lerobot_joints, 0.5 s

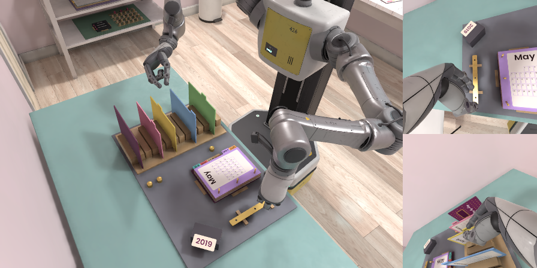R joints 130 60 -126 112 -143 20 9, 669 -70 202, 29 87 -39, 87 -41 -27, 0, tips 17 39 134, 17 63 136, 7 47 80, -11 44 71. L joints 65 69 -46 92 86 -103 61, 634 401 94, -51 -23 -83, -75 -36 56, 32, tips 15 -27 134, 25 -75 135, 7 -75 135, -11 -44 71. Torso joints 521. Base. Camera 1092 632 853, -43 -51 -75, -77 64 1
{"right_j1.pos": 130.1, "right_j2.pos": 59.5, "right_j3.pos": -126.0, "right_j4.pos": 112.4, "right_j5.pos": -143.4, "right_j6.pos": 19.7, "right_j7.pos": 8.6, "right_grip.pos": 0, "right_thumb_x.pos": 16.6, "right_thumb_y.pos": 38.6, "right_thumb_z.pos": 134.1, "right_index_x.pos": 17.2, "right_index_y.pos": 62.7, "right_index_z.pos": 135.7, "right_middle_x.pos": 7.0, "right_middle_y.pos": 47.2, "right_middle_z.pos": 80.1, "right_ring_x.pos": -10.8, "right_ring_y.pos": 43.6, "right_ring_z.pos": 71.0, "left_j1.pos": 65.0, "left_j2.pos": 68.6, "left_j3.pos": -45.6, "left_j4.pos": 92.2, "left_j5.pos": 86.0, "left_j6.pos": -103.3, "left_j7.pos": 60.8, "left_grip.pos": 31, "left_thumb_x.pos": 14.6, "left_thumb_y.pos": -26.5, "left_thumb_z.pos": 134.3, "left_index_x.pos": 25.4, "left_index_y.pos": -75.1, "left_index_z.pos": 135.1, "left_middle_x.pos": 6.6, "left_middle_y.pos": -74.7, "left_middle_z.pos": 135.3, "left_ring_x.pos": -10.8, "left_ring_y.pos": -43.6, "left_ring_z.pos": 71.2, "t1.pos": 521.3, "forward.pos": 0.0, "left.pos": 0.0, "turn_left.pos": 0.0}

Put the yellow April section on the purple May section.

{"right_j1.pos": 117.7, "right_j2.pos": 65.8, "right_j3.pos": -123.7, "right_j4.pos": 102.1, "right_j5.pos": -150.3, "right_j6.pos": 2.5, "right_j7.pos": -20.7, "right_grip.pos": 0, "right_thumb_x.pos": 17.1, "right_thumb_y.pos": 39.2, "right_thumb_z.pos": 134.3, "right_index_x.pos": 16.6, "right_index_y.pos": 61.9, "right_index_z.pos": 135.6, "right_middle_x.pos": 7.0, "right_middle_y.pos": 47.3, "right_middle_z.pos": 80.2, "right_ring_x.pos": -10.8, "right_ring_y.pos": 43.7, "right_ring_z.pos": 70.7, "left_j1.pos": 65.0, "left_j2.pos": 68.7, "left_j3.pos": -45.6, "left_j4.pos": 92.3, "left_j5.pos": 86.0, "left_j6.pos": -103.3, "left_j7.pos": 60.8, "left_grip.pos": 31, "left_thumb_x.pos": 14.5, "left_thumb_y.pos": -26.4, "left_thumb_z.pos": 133.9, "left_index_x.pos": 25.4, "left_index_y.pos": -75.3, "left_index_z.pos": 135.2, "left_middle_x.pos": 6.6, "left_middle_y.pos": -75.5, "left_middle_z.pos": 135.4, "left_ring_x.pos": -10.8, "left_ring_y.pos": -44.0, "left_ring_z.pos": 71.4, "t1.pos": 521.7, "forward.pos": -0.1, "left.pos": -0.1, "turn_left.pos": 0.0}
